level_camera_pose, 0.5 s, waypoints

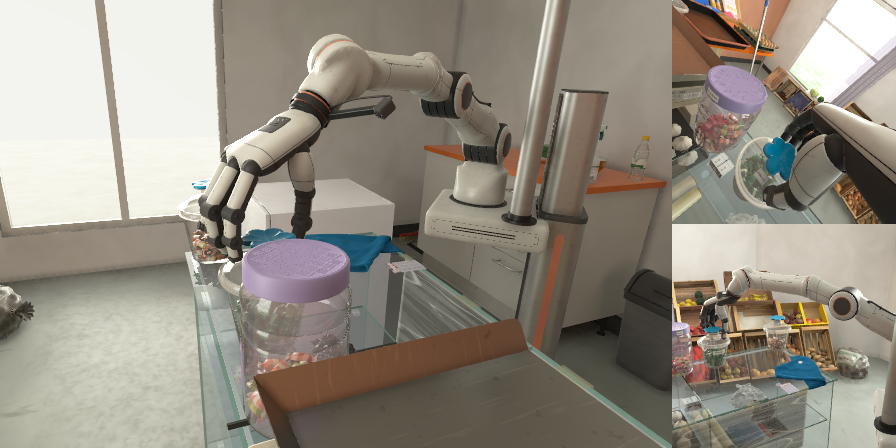R -91 233 594, -6 99 -8, -72 -10 -69, 89, tips 21 10 176, 30 122 178, 6 119 177, -18 114 173, -39 133 153. Camera 391, 1 32 95, 100 -4 0
R477558399494599492428490431089t500500500i500500500m500500500r500500500l500500500

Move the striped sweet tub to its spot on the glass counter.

R477552399492599490428487431105t500494501i500508500m500511500r500516500l499511496
